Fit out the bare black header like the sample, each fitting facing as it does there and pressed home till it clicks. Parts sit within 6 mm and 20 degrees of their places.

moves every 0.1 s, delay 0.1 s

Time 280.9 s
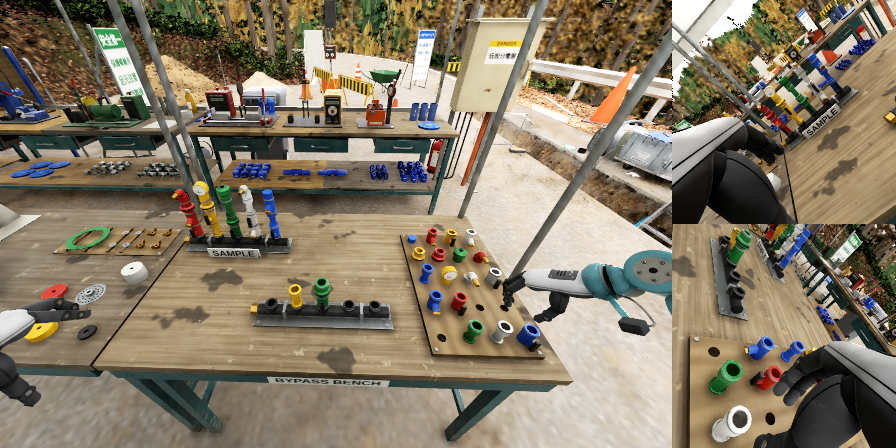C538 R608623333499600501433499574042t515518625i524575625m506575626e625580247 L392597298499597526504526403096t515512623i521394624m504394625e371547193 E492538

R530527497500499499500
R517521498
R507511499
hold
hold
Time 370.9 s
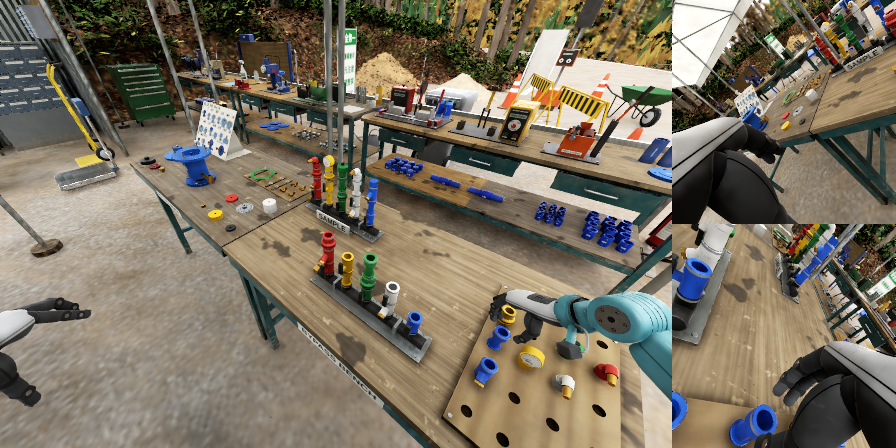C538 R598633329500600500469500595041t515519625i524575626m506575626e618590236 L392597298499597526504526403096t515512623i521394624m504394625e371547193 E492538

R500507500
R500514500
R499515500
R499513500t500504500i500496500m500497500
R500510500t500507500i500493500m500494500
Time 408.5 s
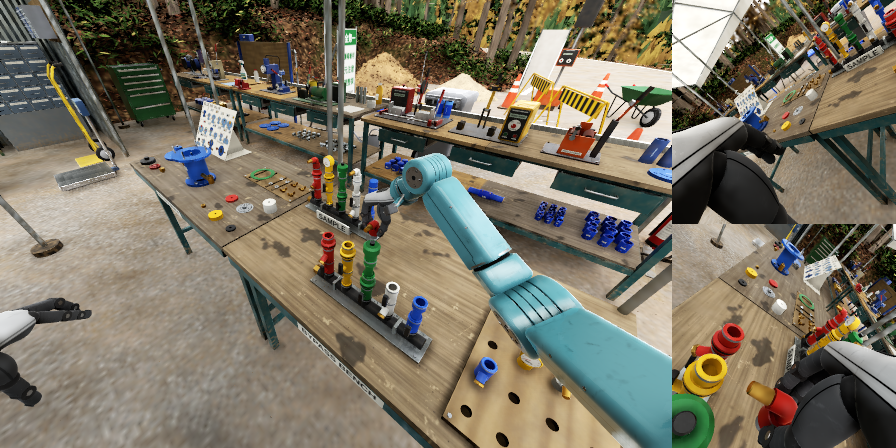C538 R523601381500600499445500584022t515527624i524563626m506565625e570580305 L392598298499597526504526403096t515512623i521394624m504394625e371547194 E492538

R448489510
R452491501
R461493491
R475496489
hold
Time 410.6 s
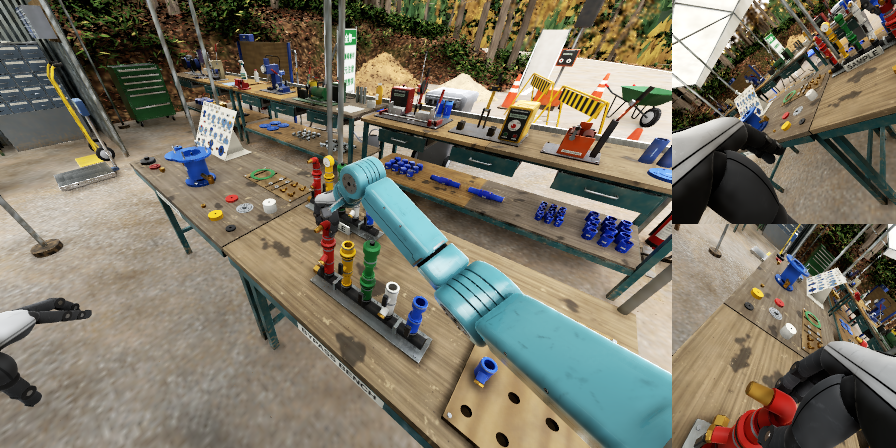C538 R494603381498600502445497584023t515526624i524563626m506565625e552578307 L392598298499597526504526403096t515512623i521394624m504394625e371547194 E492538

Rt500499500
R500499499t500498500i500502500m500502500
R500496500t500498500i500502500m500503500
R500487500t500495500i500507500m500506500
R500478500t500496500i500507500m500506500
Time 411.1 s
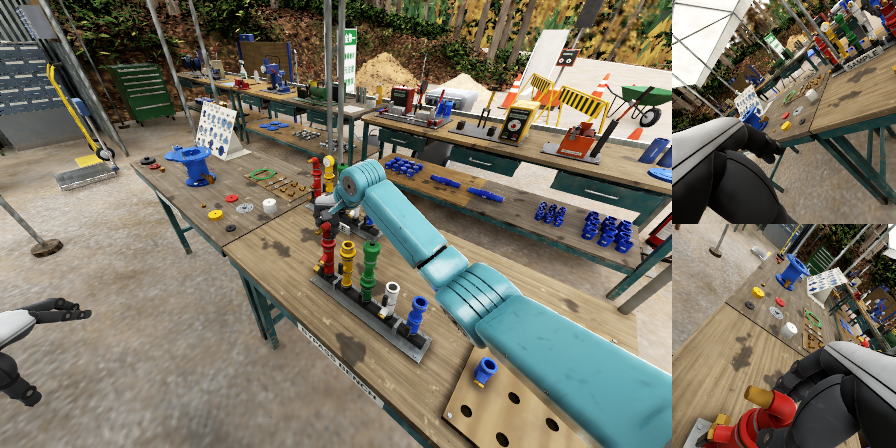C538 R494604381498600502445497584028t515524624i524566626m506568625e552578306 L392598298499597526504526403096t515512623i521394624m504394625e371547194 E492538

R500474500i499506500
R498476502
R490484510499500499500
R482495517497500498500
R486506513
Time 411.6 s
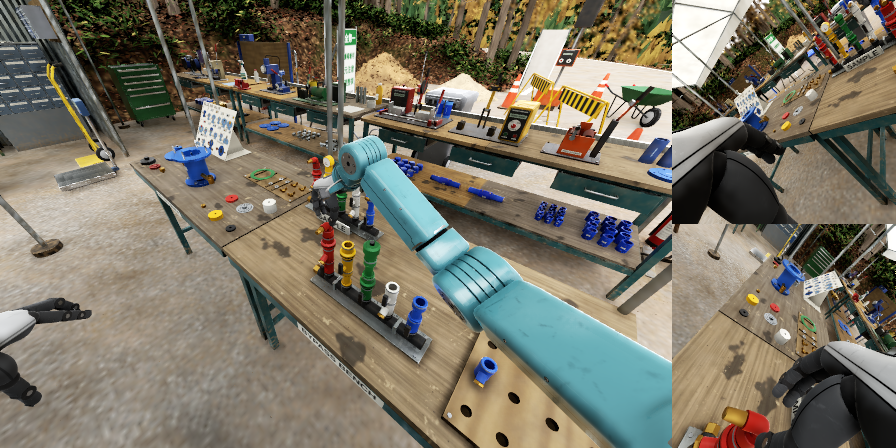C538 R493593383498600502445497584038t515520624i524574626m506573625e549571309 L392598298499597526504526403096t515512623i521394624m504394625e371547194 E492538

R495512505
R501513501
R503516500t499501500
R502519501
R503521502
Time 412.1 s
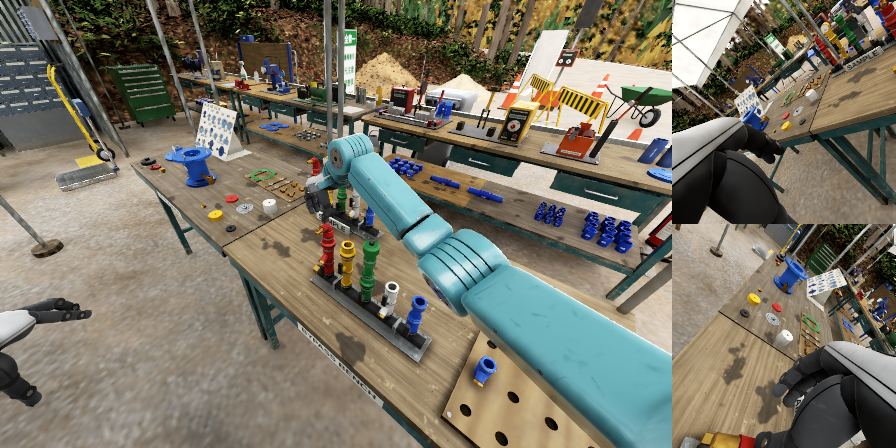C538 R489594387499600500445499584038t516521624i524574626m506573625e543566311 L392598298499597526504526403096t515512623i521394624m504394625e371547194 E492538

hold
hold
hold
R502508501
R502497499t498500501
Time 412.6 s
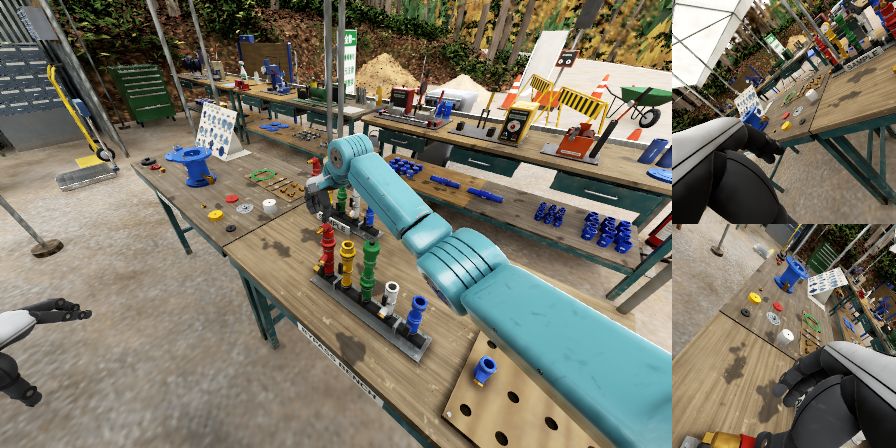C538 R489594387499600499445500584038t516521624i524574626m506573625e543565311 L392598298499597526504526403096t515512623i521394624m504394625e371547195 E492538

R510494492
R518495484t499499501
R516508486t501500500
R506519495
R500525500
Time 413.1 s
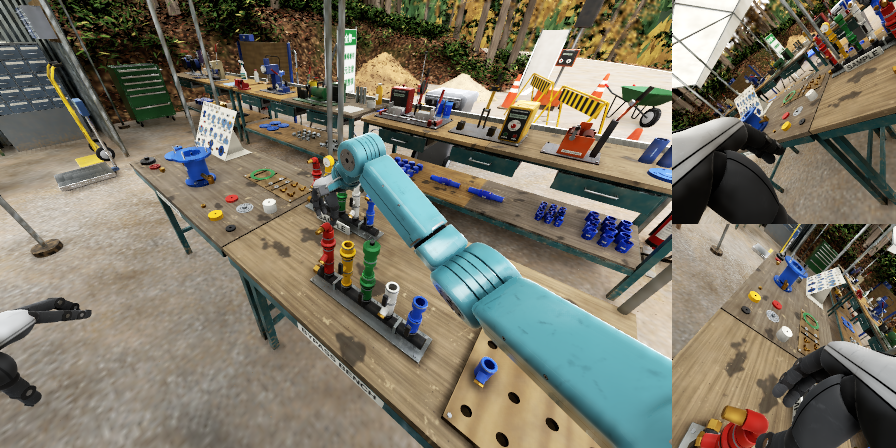C538 R494594382499600500445500584038t514520625i524574626m506573625e550572309 L392597298499597526504526403096t515512623i521394624m504394625e371547194 E492538

R499523500t500504500i500496500m500497500
R501517499t500506500i500494500m500495500
R501512500i500494500m500495500
Rt500505500i500494500m500495500
Rt500505500i500494500m500495500
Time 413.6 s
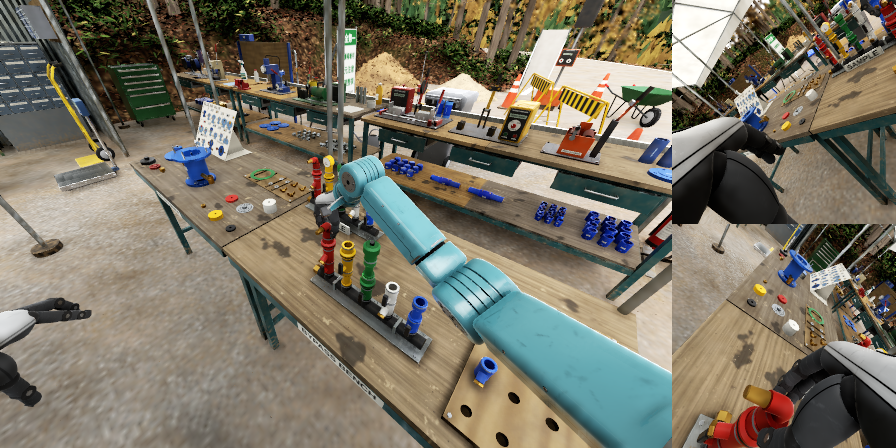C538 R495604381499600500445500584028t515525625i524568626m506569625e551577307 L392598298499597526504526403096t515512623i521394624m504394625e371547194 E492538

Rt500500499i500499500m500495500
Rt500504499i500497499m500499499
R500501500t501509497i499495498m500497498
Rt501514497i499493498m500495498
Rt501515496i499493498m500494498
hold
R500498500t502513497
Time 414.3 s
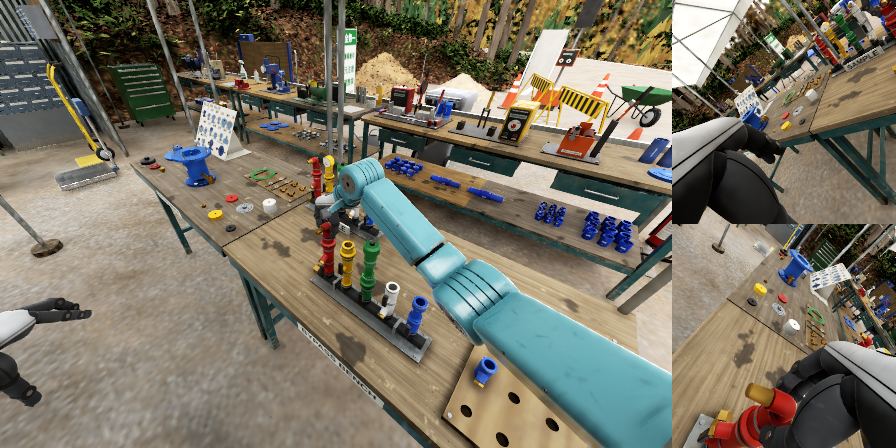C538 R495605381499600500445500584023t515528624i524565625m507566625e550577307 L392598298499597526504526403096t515512623i521394624m504394625e371547194 E492538

R500496500
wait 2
R499498500t501510498i499494499m500496499
R499499500t500503499i500498499m500498499
Rt500499500i500501500m500501500
Rt500499500
R500498500t500499500i500502500m500502500
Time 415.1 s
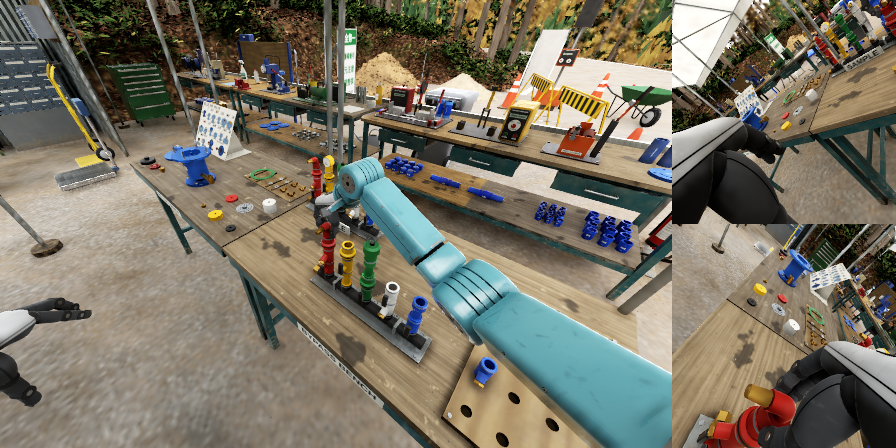C538 R494604381499600500445500584026t515526625i524566626m507567625e550577307 L392598298499597526504526403096t515512623i521394624m504394625e371547194 E492538

R500495499t500498500i500503500m500503500
R500480500t500495500i500506500m500506500
R503465499i500506500
R512459492i500504500
R525464485i500501500
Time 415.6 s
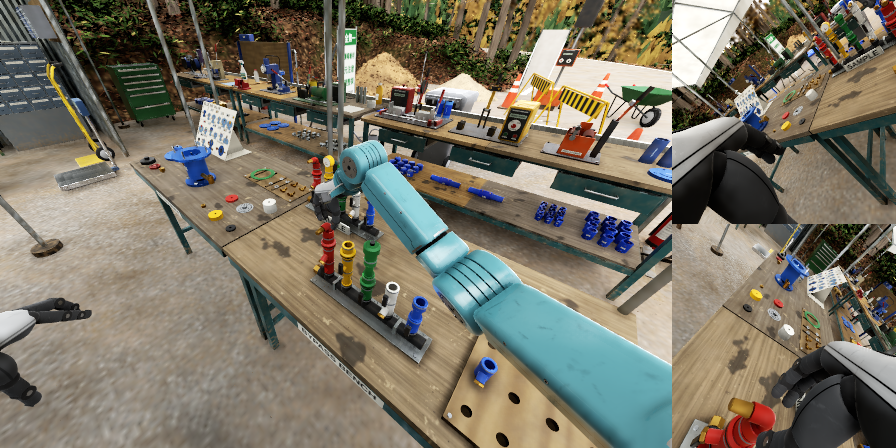C538 R495594381499600500445500584037t514521625i524573626m507573625e550573308 L392598298499597526504526403096t515512623i521394624m504394625e371547194 E492538

R537475480t501498500i500502500m500502500e539502501
R545487478e547507497
R549498476
R550504476t500499500
R549509476
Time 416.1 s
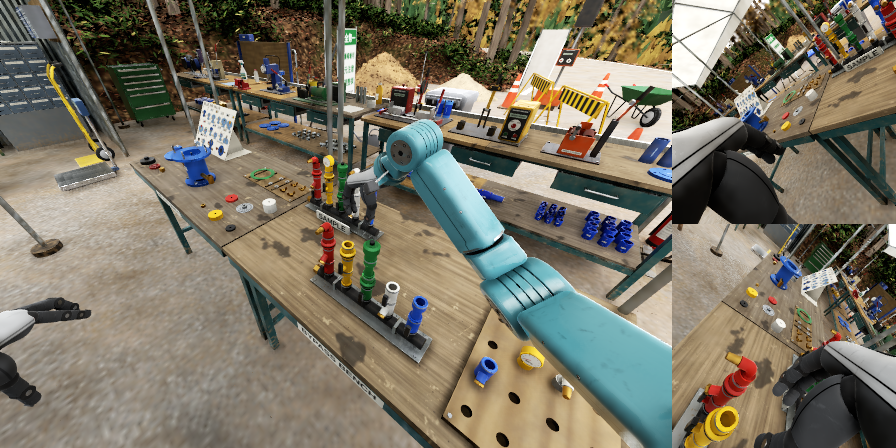C538 R516585370499600501445499584041t515519625i524575626m507575626e569576307 L392597298499597526504526403096t515512623i521394624m504394625e371547193 E492538

R549512476
R547515475
R546517474
R544520473
R542521472
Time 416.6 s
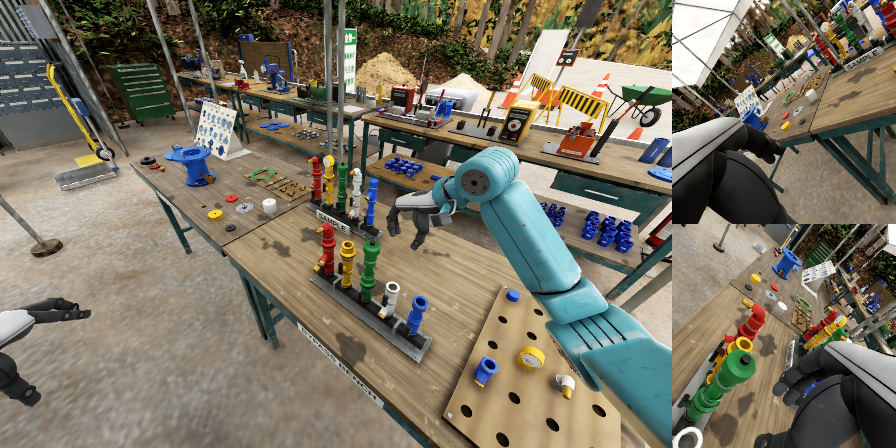C538 R541591357499600500445499584041t515519625i524575626m507575626e591585294 L392597298499597526504526403096t515512623i521394624m504394625e371547193 E492538

R540522471
R538523469
R536525468
R534526467
R533527466e522503446
